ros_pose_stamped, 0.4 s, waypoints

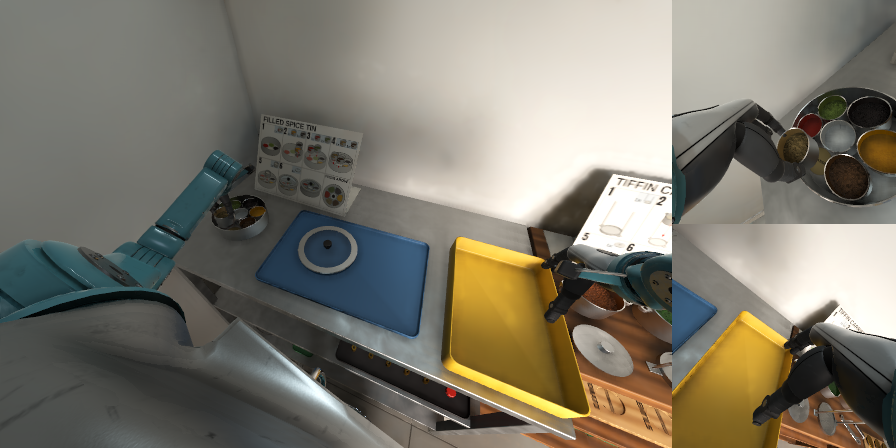R 488 -179 224, 0 0 -100, 100 0 0, 96, tips 15 -12 123, 21 106 124, 4 106 125. L 348 638 104, 0 0 -100, 24 -97 0, 34, tips 15 -13 124, 15 -79 125, 6 -45 63. Base. Head 33 46. Camera 109 44 601, 58 38 -72, 54 -84 0
right_pose: {position: {x: 0.4885, y: -0.1793, z: 0.2241}, orientation: {x: -0.707, y: -0.707, z: 0.000, w: 0.000}}
right_gripper: {position: 0.0960}
right_thumb: {thumb_x: 0.0150, thumb_y: -0.0120, thumb_z: 0.1231}
right_index: {index_x: 0.0212, index_y: 0.1056, index_z: 0.1243}
right_middle: {middle_x: 0.0040, middle_y: 0.1063, middle_z: 0.1253}
left_pose: {position: {x: 0.3476, y: 0.6376, z: 0.1043}, orientation: {x: 0.993, y: 0.121, z: 0.000, w: 0.000}}
left_gripper: {position: 0.0336}
left_thumb: {thumb_x: 0.0152, thumb_y: -0.0134, thumb_z: 0.1245}
left_index: {index_x: 0.0151, index_y: -0.0792, index_z: 0.1253}
left_middle: {middle_x: 0.0062, middle_y: -0.0447, middle_z: 0.0625}
base: {forward: 0.0000, left: 0.0000, turn_left: 0.000}
head: {pan: 0.575, tilt: 0.808}

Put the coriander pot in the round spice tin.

left_pose: {position: {x: 0.3468, y: 0.6369, z: 0.0740}, orientation: {x: 0.993, y: 0.121, z: -0.001, w: 0.000}}
left_gripper: {position: 0.0182}
left_thumb: {thumb_x: 0.0162, thumb_y: -0.0276, thumb_z: 0.1230}
left_index: {index_x: 0.0163, index_y: -0.0654, index_z: 0.1234}
left_middle: {middle_x: 0.0062, middle_y: -0.0448, middle_z: 0.0625}
base: {forward: -0.0002, left: 0.0002, turn_left: 0.000}
